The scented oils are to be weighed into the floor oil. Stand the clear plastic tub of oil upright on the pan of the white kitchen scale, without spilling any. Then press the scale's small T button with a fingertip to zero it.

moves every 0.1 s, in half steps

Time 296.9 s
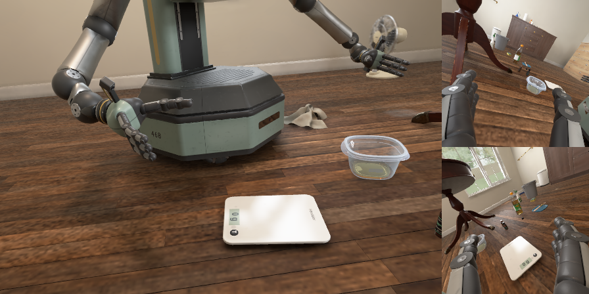C524 R467549392588507453453533418126t500425645i523574647m500574647r477574647e405503493 L656553544501507400404471497126t500576645i523426647m500426647r477426647e590488603

L500498500
R509500504t500503500i500496500m500496500r500496500
R525502506501498502500t500507500i500493500m500493500r500493500
R550506512501496506500t500510500i500490500m500490500r500490500
R573508518501492509500t500511500i500490500m500490500r500490500
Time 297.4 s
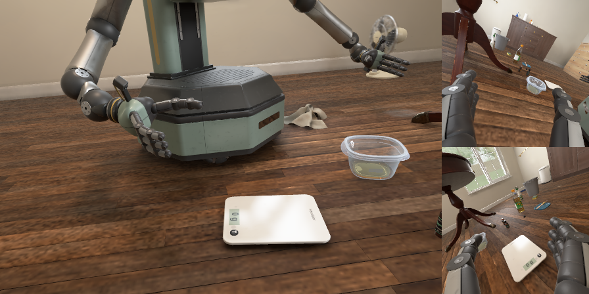C524 R475550395589510455454532417114t500433646i523565647m500565647r477565647e407504494 L656553544501507400404471497126t500576645i523426647m500426647r477426647e590488603

R589508522502490511500t500509500i500490500m500490500r500490500
R600510525501490513500t500507499i500490499m500490499r500490499
R601512526502488515500t500506499i500489499m500489499r500489499
R602512528503488517500t500506500i500489500m500489500r500489500
R604512527503488517500t500507500i500489500m500489500r500489500
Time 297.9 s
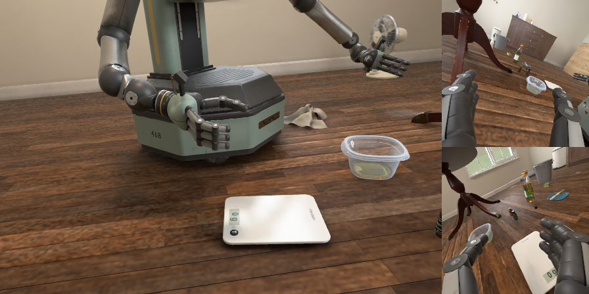C524 R503554402591524465459528413088t500443645i523549646m500549646r477549646e414510494 L656553544501507400404471497126t500576645i523426647m500426647r477426647e590488603

R601514526503486517500t500508499i500494500m500494500r500494500
R601514526504484518500t500509500i500495500m500495500r500495500
R603514525503486520500t500510500i500496500m500496500r500496500
R601516526503486520500t500510500
R604516527503486520500t500507500i500495500m500495500r500495500
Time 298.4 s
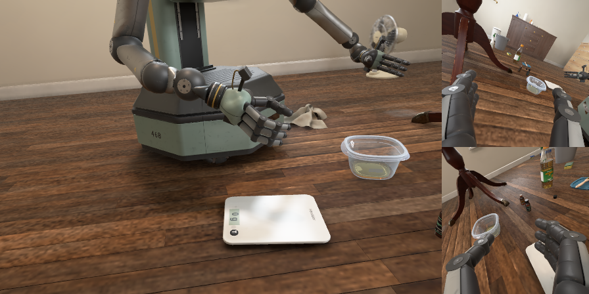C524 R532559409589540478467524409069t500455645i523541646m500541646r477541646e424517486 L656553544501507400404471497126t500576645i523426647m500426647r477426647e590488603

R601518526503486517500t500498500i500499500m500499500r500499500
R601518526503486517500t500499500
R601520526502486518500t500501500i500499500m500499500r500499500
R601522526503486517500t500514499i500494500m500494500r500494500
R599524526503488517500t500501500i500501500m500501500r500501500
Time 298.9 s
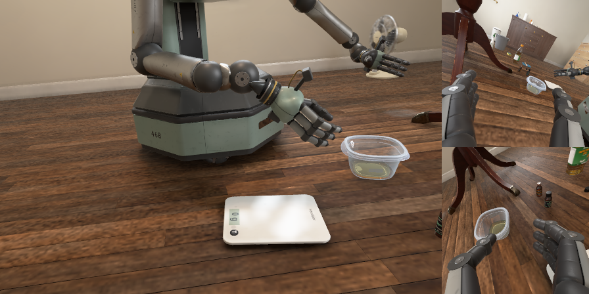C524 R560566416583555491475522406060t500460645i523538646m500538646r477538646e442525476 L656553544501507400404471497126t500576645i523426647m500426647r477426647e590488603

R597526527502488515500t500502500i500500501m500500501r500500501
R586524524503490512500t500497500i500503500m500503500r500503500
R568520519501494509500
R552516515500496507500
R534512509500496504500
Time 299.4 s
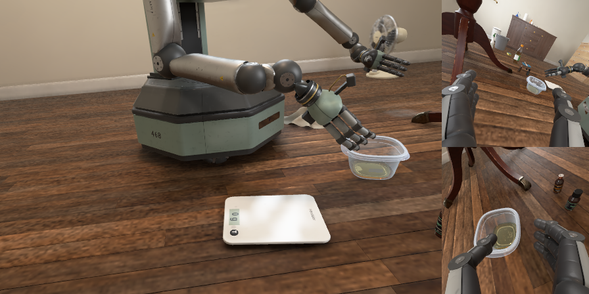C524 R580572422578563497480521404064t500458645i523540647m500540647r477540647e460527469 L656553544501507400404471497126t500576645i523426647m500426647r477426647e590488603

R519504504
hold
hold
hold
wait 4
R508512497t500502500i500498500m500498500r500498500
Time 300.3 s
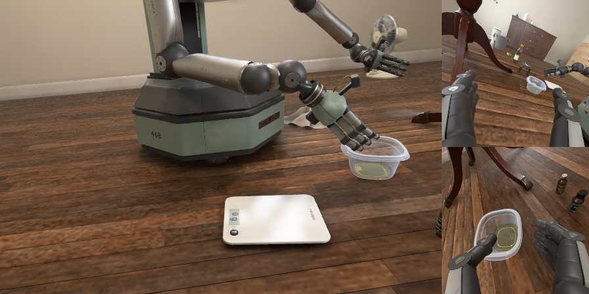C524 R581573422578563498480521404064t500458645i523540647m500540647r477540647e462527468 L656553544501507400404471497126t500576645i523426647m500426647r477426647e590488603

R516528495t500506500i500494500m500494500r500494500
R527546495t500509500i500491500m500491500r500491500
R536560494t500511500i500489500m500489500r500489500
R536568497500498500500t500512500i500489500m500489500r500489500
R532570502t500506499i500497500m500497500r500497500
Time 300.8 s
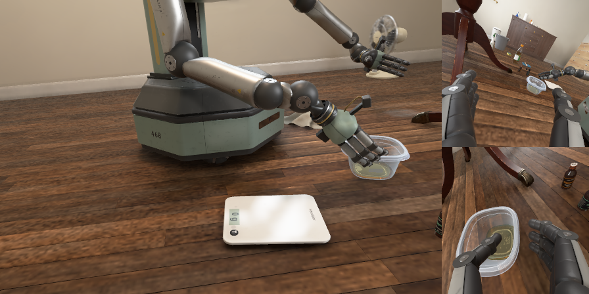C524 R589587421578563498481521404043t500468645i523529647m500529647r477529647e470526463 L656553544501507400404471497126t500576645i523426647m500426647r477426647e590488603

R525562506498500501500t500501500i500499500m500499500r500499500
R519552507t500502500i500498500m500498500r500498500
R511536507t500505499
R504522507t500512497i500494499m500494499r500494499
R503510505t500502500i500498500m500498500r500498500
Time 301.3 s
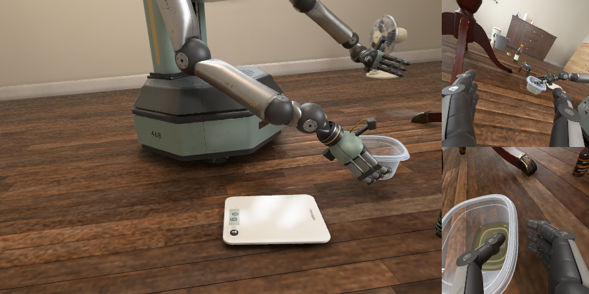C524 R593600422578563498481520404033t500475644i523525647m500525647r477525647e478525460 L656553544501507400404471497126t500576645i523426647m500426647r477426647e590488604

Rt500503501i500495500m500495500r500495500
R501498502t500502501i500496500m500496500r500496500
Rt500503501i500495500m500495500r500495500
Rt500504500i500495500m500495500r500495500
Rt500504500i500496500m500496500r500496500
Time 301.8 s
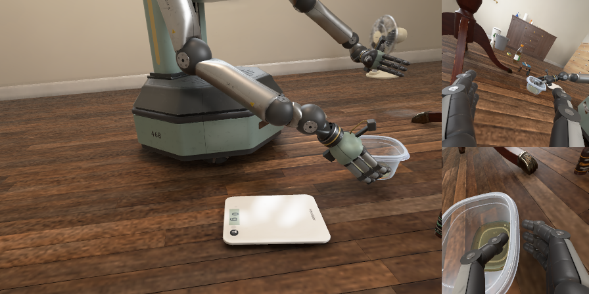C524 R594600423577563498481520404023t500479645i523520646m500520646r477520646e478524460 L656553544501507400404471497126t500576645i523426647m500426647r477426647e590488604

Rt500505500i500495500m500495500r500495500
Rt500505500i500495500m500495500r500495500
Rt500504500
Rt500505500i500495500m500495500r500495500
Rt500503499i500498500m500498500r500498500
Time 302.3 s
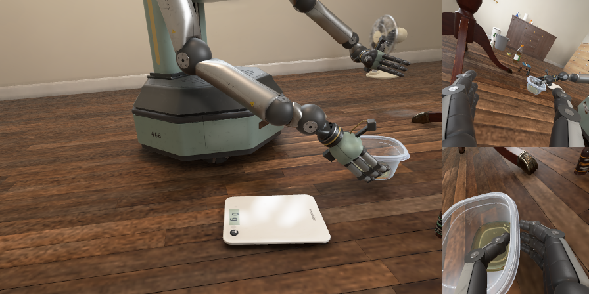C524 R594600423577563498481520404010t500485645i523513646m500513646r477513646e478524460 L656553544501507400404471497126t500576645i523426647m500426647r477426647e590488604

Rt500511496i500495498m500495498r500495498
Rt500517491i500492496m500492496r500492496
Rt500518491i500491496m500491496r500491496
Rt500512495i500493498r500493498
Rt500510495m500493498r500494498
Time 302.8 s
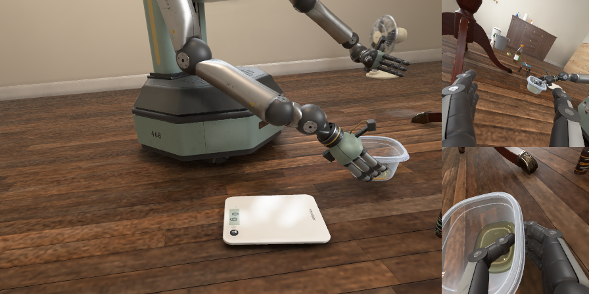C524 R594601423577563498481520404000t500493642i523508645m500509645r477509645e478524460 L656553544501507400404471497126t500576645i523426647m500426647r477426647e590488604

Rt500511495r500493498
R496488498t500512494m500492497r500492497
R492474495i500493497
R485458491t500514493m500491496r500491496
R472444482502502499500m500491497
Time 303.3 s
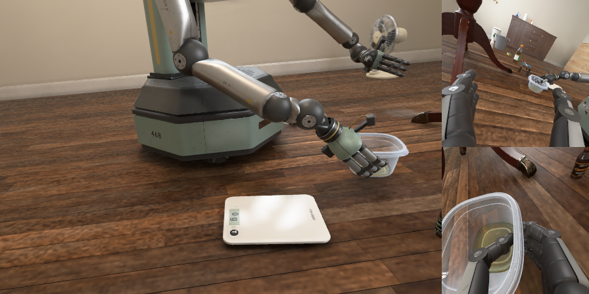C524 R592597422577563498481520404000t500493642i523507645m500509645r477509645e475525462 L656553544501507400404471497126t500576645i523426647m500426647r477426647e590488604

R453442470502504499500
R436448457502506499500
R421468448500506500500e441504492
R415486447500506500500e441502485
R413494443502506499500
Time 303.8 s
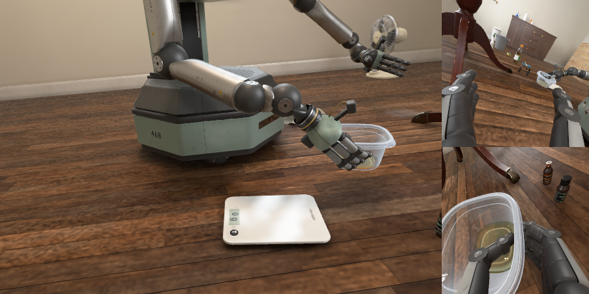C524 R574585410577564494476520405000t500493642i523507645m500508646r477509645e460527462 L656553544501507400404471497126t500576645i523426647m500426647r477426647e590487603

R413498443501506497500
R414500445501506497500
R411500444500508500500
R413500443500508500500
R410502443502508499500
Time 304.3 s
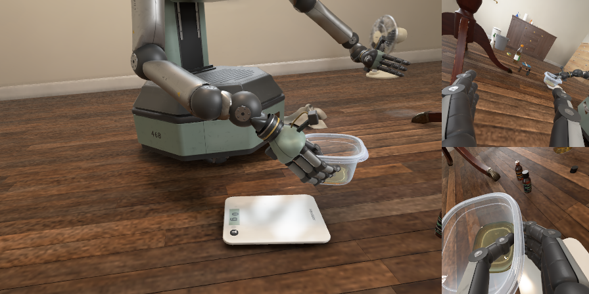C524 R549584395577563489469520407000t500493642i523507645m500508646r477509645e446526459 L656553544501507400404471497126t500576645i523426647m500426647r477426647e590488603

R411502444502506499500
R412502446500506500500
R416506449500506500500
R423514452500506500500
R433520457
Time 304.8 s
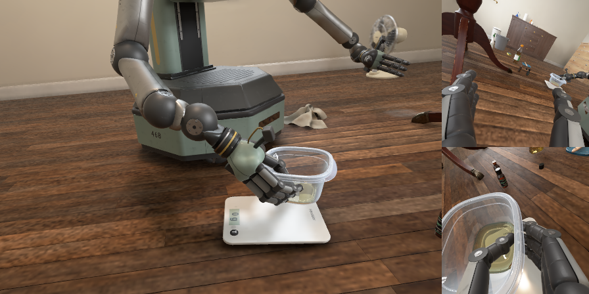C524 R525586380576563484464520409000t500493642i523507645m500508646r477509645e435522454 L656553544501507400404471497126t500576645i523426647m500426647r477426647e590488603

R449524468502502499500
R467520478m500490496r500490496
R481516488
R491508494
R496502498
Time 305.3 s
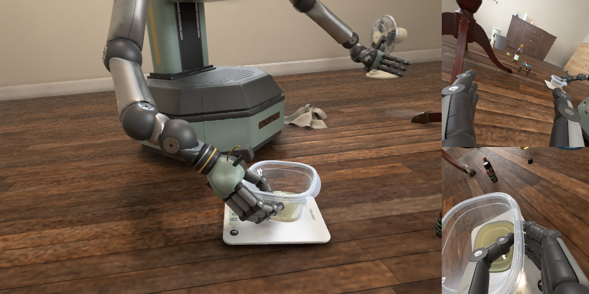C524 R517591375576563484463521409000t500493643i523507645m500508646r477508645e433521449 L656553544501507400404471497126t500576645i523426647m500426647r477426647e590488603

hold
hold
hold
hold
hold
